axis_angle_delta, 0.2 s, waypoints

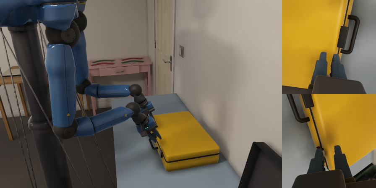R 438 -84 147, 54 7 -84, 84 -1 54, 22. L 449 68 149, 40 -13 -91, -91 -1 -41, 12. Base. Camera 225 -1051 831, 13 91 -40, 99 -16 -4

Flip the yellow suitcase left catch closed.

right position: 2.6 2.4 0.8; rotation: 0.32 0.94 0.15 6.6; gripper: 2.5
left position: -2.4 2.8 -1.0; rotation: 0.28 -0.95 0.12 5.9
base: 0.0 0.0 0.0
